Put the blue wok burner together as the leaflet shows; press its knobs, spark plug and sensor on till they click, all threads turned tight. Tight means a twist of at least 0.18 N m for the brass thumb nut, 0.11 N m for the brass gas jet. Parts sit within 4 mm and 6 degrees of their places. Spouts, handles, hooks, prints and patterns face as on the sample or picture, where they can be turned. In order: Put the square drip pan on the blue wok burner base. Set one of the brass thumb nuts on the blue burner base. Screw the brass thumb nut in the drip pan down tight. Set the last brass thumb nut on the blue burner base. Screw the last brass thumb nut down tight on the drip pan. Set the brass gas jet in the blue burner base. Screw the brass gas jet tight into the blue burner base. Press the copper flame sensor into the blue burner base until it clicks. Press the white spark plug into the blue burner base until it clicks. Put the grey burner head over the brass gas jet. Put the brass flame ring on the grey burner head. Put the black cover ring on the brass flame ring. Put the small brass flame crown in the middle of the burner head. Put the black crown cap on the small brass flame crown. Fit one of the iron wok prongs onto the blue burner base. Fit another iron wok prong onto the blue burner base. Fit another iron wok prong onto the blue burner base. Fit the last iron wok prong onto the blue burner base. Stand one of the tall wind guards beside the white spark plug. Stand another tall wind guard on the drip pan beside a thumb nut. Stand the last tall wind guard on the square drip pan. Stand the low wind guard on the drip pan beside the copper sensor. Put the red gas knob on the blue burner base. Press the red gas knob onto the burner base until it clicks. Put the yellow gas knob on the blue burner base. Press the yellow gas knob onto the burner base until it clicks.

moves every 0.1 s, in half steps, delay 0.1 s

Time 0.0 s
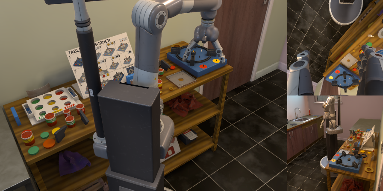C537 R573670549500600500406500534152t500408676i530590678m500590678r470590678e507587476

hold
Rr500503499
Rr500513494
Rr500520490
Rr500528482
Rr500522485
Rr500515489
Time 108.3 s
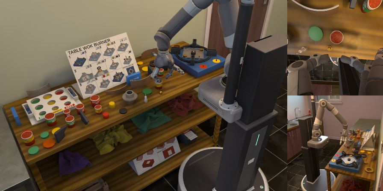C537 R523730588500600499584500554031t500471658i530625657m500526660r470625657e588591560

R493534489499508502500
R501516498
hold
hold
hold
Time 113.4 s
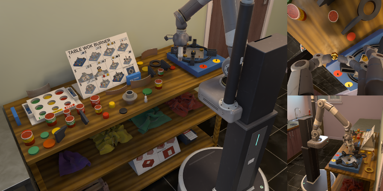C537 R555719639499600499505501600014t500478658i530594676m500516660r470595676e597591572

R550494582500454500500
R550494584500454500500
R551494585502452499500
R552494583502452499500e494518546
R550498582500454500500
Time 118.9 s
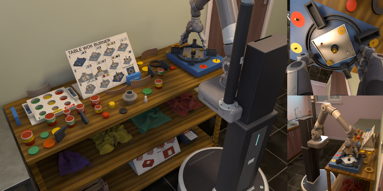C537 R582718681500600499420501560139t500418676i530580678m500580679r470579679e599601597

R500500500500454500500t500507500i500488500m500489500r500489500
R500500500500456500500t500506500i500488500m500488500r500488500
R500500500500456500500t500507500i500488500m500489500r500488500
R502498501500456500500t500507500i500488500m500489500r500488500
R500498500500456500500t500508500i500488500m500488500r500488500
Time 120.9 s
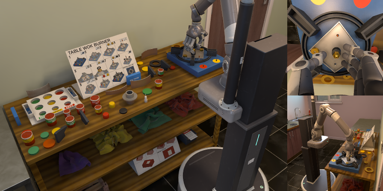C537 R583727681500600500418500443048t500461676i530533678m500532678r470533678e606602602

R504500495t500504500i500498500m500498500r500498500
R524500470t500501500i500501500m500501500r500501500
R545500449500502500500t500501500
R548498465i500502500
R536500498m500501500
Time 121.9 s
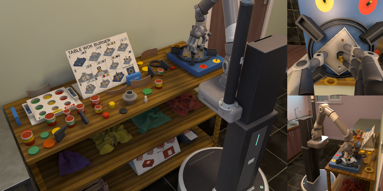C537 R588727682500600499418499443050t500465676i530533678m500538678r470536678e608603603

R462502557m500491499r500499500
R465500527r500501500
R477500485i500491499m500499500
R507498450
R538498432i500498500
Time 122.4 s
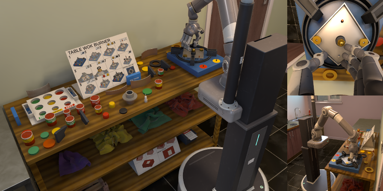C537 R579727691500600499417500444044t500465676i530534678m500532678r470532678e604608609

R552500426i500501500
R552500432i500501500
R545498462
R534500498
R505500533
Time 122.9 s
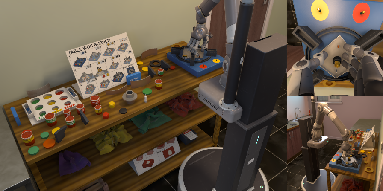C537 R591726674500600501417500444044t500465676i530533678m500532678r470533678e610599596

R476502551e479526540
R462500564r500494499
R462502564r500491499
R459500567r500496499
R461502559m500491499r500499500
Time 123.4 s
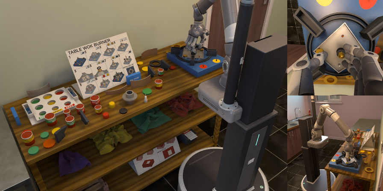C537 R586726685500600499418499443052t500465676i530533678m500540679r470534678e606604605

R465498527
R477500485i500491499m500499500
R507498450
R535498433i500498500
R552500426i500501500
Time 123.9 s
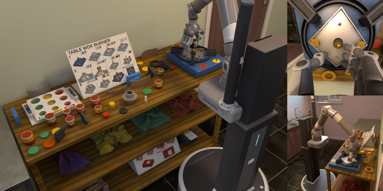C537 R580727687500600500417500444044t500465676i530533678m500532678r470532678e604606607

R552500432i500501500
R545498462
R534500498
R507502533
R478502552
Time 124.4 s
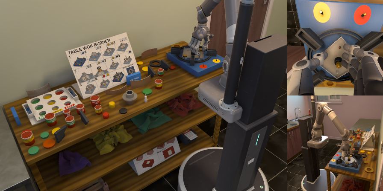C537 R592726674500600501417500444044t500465676i530533678m500532678r470533678e610599596

R464500564
R462500564r500491499
R459500567r500496499
R461502559m500491498r500499500
R465498527m500496499
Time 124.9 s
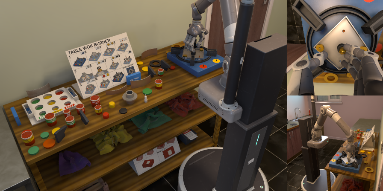C537 R584727688500600499418499443048t500465676i530538679m500536679r470532678e606606608

R477500487i500491499m500499500
R507498450r500501500
R536498431i500499500
R552500426
R554500433
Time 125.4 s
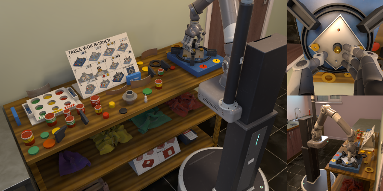C537 R583727683500600500417500444045t500465676i530532678m500533678r470533678e606603604

R547500462
R534500498
R505500533
R477500554
R464500564r500494499
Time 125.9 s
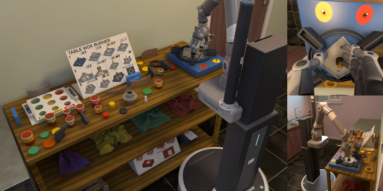C537 R592727676500600500417499444045t500465676i530533678m500533678r470539679e610600598

R462502564r500491499
R459500565r500496500
R460502557m500490498r500499500
R464500529m500496499
R477500487i500491498m500499500r500501500
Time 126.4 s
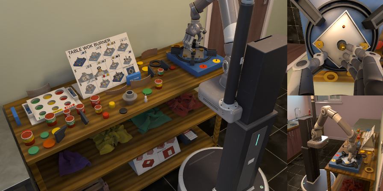C537 R582727691500600499417499444045t500465676i530540679m500534678r470532678e605608610

R507498450i500495499
R532498437i500499500
R524502455
R502504480
hold
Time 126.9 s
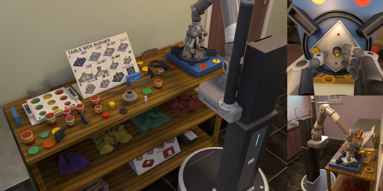C537 R584727682500600500417500444045t500465676i530533678m500533678r470533678e606603603

hold
hold
hold
Rt500504500i500496500m500496500r500496500
Ri500495500m500495500r500495500
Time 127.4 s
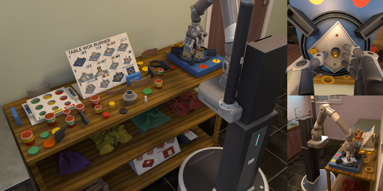C537 R583727681500600500417500444045t500465676i530533678m500533678r470533678e606603602

Rt500504500i500495500m500495500r500495500
Rt500504500i500495500m500495500r500495500
Rt500504500i500495500m500495500r500495500
Rt500504500i500495500m500495500r500495500
Rt500504500i500495500m500495500r500495500
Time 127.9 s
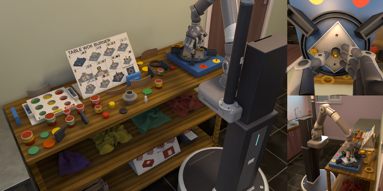C537 R583727681500600500417500444033t500470676i530526678m500526678r470526678e606603603

Rt500504500i500495500m500495500r500495500
Rt500504500i500495500m500495500r500495500
Rt500504500i500495500m500499500r500495500
R500500500t500504501i500495500r500495500
Rt500504500i500495500r500495500
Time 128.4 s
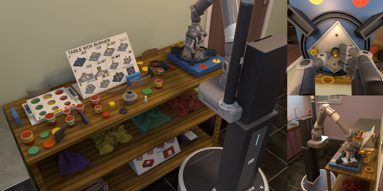C537 R583727681500600500417500444022t500475675i530519678m500521679r470519678e606603603

Rt500504500i500495500r500495500
Rt500505500
Rt500504499i500498499m500497499r500499499
Rt500512495i500495497m500492497r500495497
Rt500520491i500490496m500487496r500491496
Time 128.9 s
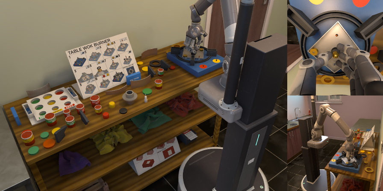C537 R583727681500600500417500444019t500480676i530513678m500522678r470513678e606603603

Rt500522489i500490496m500485495r500490496
Rt500521490i500492497m500484495r500492497
Ri500495498m500482494
R497498497500506500500
R497498497500542500500
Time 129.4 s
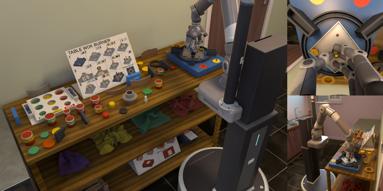C537 R583727681500600500417500444015t500483674i530502673m500522678r470503673e606603603

R497498497500582500500r500499500e473500492
R494498498500600500500
R494498498500604500500
R494498500500604500500
R496498501500604500500t500519491m500481493
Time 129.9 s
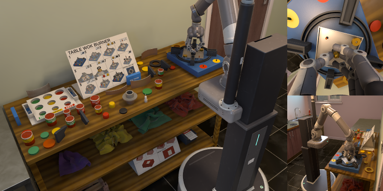C537 R583727681500600500401500511015t500484674i530501673m500522678r470501673e601603601

R495498503500604500500
R494498505500598500500
R496498505501560498500
R496498505502522499500
R496498505502504501500
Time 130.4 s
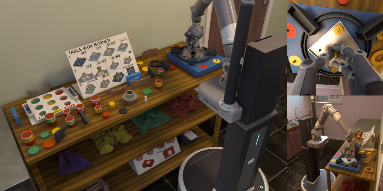C537 R583727680500600499442500582015t500483674i530501673m500522678r470501673e595603600

hold
R498498508500506500500
R498498506500542500500
R498498506500582500500
R498498508500600500500
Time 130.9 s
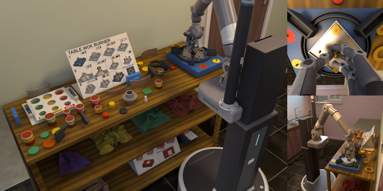C537 R583727680499600500455500589015t500483674i530501673m500522678r470501673e594603599

R498498508501604498500
R500498508501606498500
R502498507500604500500e462508493
R504498507500604500500
R504498507500598500500m500481493
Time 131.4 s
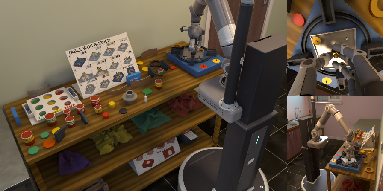C537 R582727680500600500540500592015t500483674i530501673m500522678r470501673e586605597

R505498506500562500500
hold
hold
hold
R507498504501544498500
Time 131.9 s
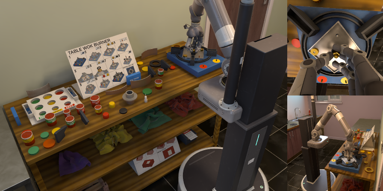C537 R582727680499600500582501557015t500483674i530501673m500522678r470501673e581606597

R507498504501588498500
R507500504501604498500t500519492
R507500504500606500500m500480493
R508500502500606500500
R508500502498606499500
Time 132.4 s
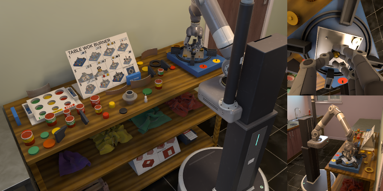C537 R582727681499600500599501490016t500483675i530501673m500522679r470501673e573609595

R511500505499606498500
R512500508499598498500
R510502501501562498500
R509502499m500479492
hold
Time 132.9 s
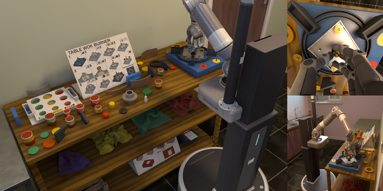C537 R581727681499600500558500419015t500484675i530501673m500522679r470501673e563615594

R512502502498502499500
hold
hold
R511502499501534498500
R511502499499568498500
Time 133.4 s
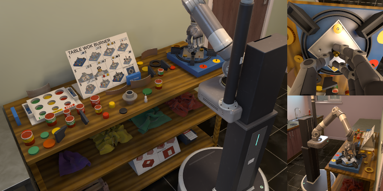C537 R581727681499600499557500418014t500484675i530501673m500522679r470501673e563616594

R513502500499578498500
R515504500499574498500
R515504498499548498500
Rt500520490m500485495
hold
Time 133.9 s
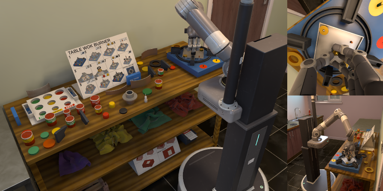C537 R580727681499600499503499400012t500485674i530501673m500520678r470501673e555622594

hold
R518504495499536498500
R518504495499568498500
R514504494499578498500
R511508493496574499500t500513494
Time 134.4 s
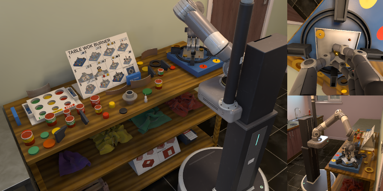C537 R581726682499600500477499403009t500489672i530501673m500521679r470501673e552625594

R509508492496548499500t500513495i500500501r500500501
Rr500499500
Rt500512495i500499500m500484494
Rt500511496r500499500
R500500500500500500500t500510496i500499500m500484495
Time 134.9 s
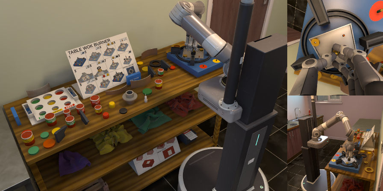C537 R582726682499600499445499416005t500492671i530501674m500520679r470501673e548630594

hold
Rt500511495i500499500r500499500
Rt500508497i500500501m500485496r500500501
R500500500t500505499i500502502m500487496r500502502
Rt500501500i500504502m500489496r500504502
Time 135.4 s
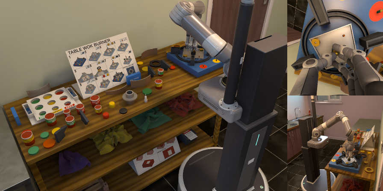C537 R582725682499600500445499416004t500493672i530500674m500521679r470500674e548630594

Rt500498501i500506502m500492497r500506502
Rt500497501i500506502m500495498r500506502
hold
Rt500497501m500495499
Rt500494502i500506501m500499499r500505501
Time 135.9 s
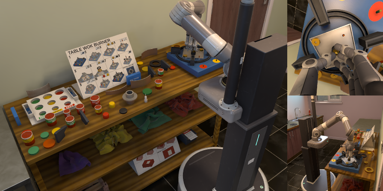C537 R582725682499600500445499416004t500490673i530507677m500517678r470507677e548630593

Rt500487502i500514501m500505500r500513501
Rt500483502i500519501m500509500r500518501
Rt500484502m500510501r500516501
Rt500490501m500509500
Rm500504500r500504500
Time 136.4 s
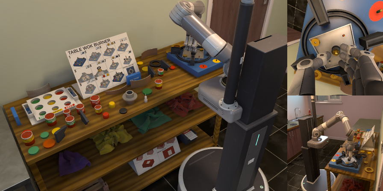C537 R582726682499600499445499416028t500474676i530525678m500525678r470525678e548630594

Rm500501500
R500500500500494500500
R503506497498458499500
R506512494498418499500
R504508495500400500500
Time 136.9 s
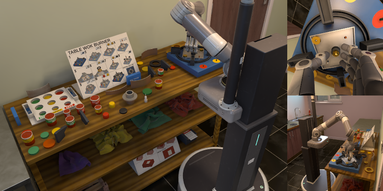C537 R582726682500600499457499410034t500471676i530527678m500528678r470527678e549629594

R501502498502398501500
R500498500502398501500
R500498500502398501500
R500500500502398501500
R500500500500406500500
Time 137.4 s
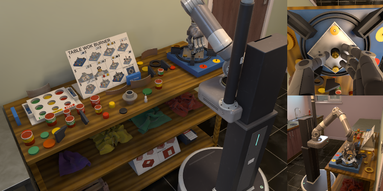C537 R583727681500600500558500419034t500470676i530527678m500527678r470527678e561617594

R500498500500442500500
R500498500500480500500
hold
hold
Rt500504500i500496500m500496500r500496500
Rt500505500i500495500m500495500r500495500
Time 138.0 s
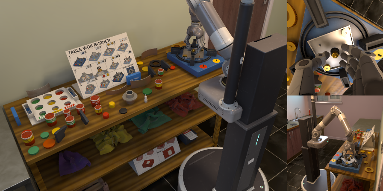C537 R583727681501600500583499445034t500470676i530527678m500527678r470527678e567613595

Rt500505500i500495500m500495500
Rt500505500i500495500m500495500r500495500
Rt500505500i500495500m500495500r500495500
Rt500505500i500495500m500495500r500495500
Rt500505500i500495500m500495500r500495500
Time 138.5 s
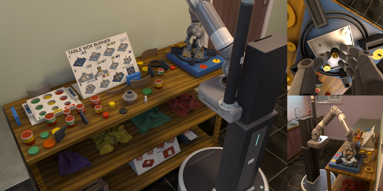C537 R583727681500600500583499444021t500477676i530520678m500521678r470520678e567613595

Rt500499500i500495500m500499500r500495500
Rt500499500i500495500r500495500
Rt500510496i500496498m500494497r500497498
Rt500520492i500493497m500489496r500494497
Rt500526488i500490495m500485495r500491495
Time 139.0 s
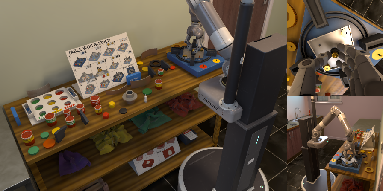C537 R583727681500600500583499444018t500478676i530513678m500520678r470513678e567613595

Rm500485495
Rt500522490m500483494r500494498
R505500497500506500500m500481493
R505500497500532500500
R505500497500562500500
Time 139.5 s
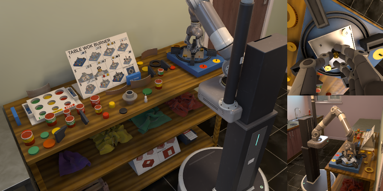C537 R582727681500600500583500444015t500483675i530504673m500521679r470505673e567613595

R505500497500576500500
R505502497500574500500
R505502497500548500500
Rt500520491m500479492
hold
